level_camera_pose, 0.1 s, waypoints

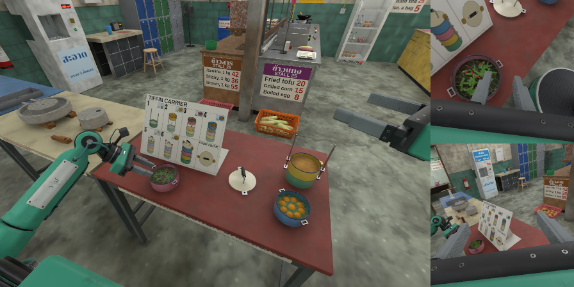R 266 160 304, -53 7 84, 85 1 53, 110. L -242 502 468, 72 68 12, 16 0 -99, 35. Base. Camera 644, 0 63 78, 100 0 0
R566540326447507584585501553110 L440625367572568512516500401035 B500500500

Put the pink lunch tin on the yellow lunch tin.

R567540326447507584585501553110 L440627367
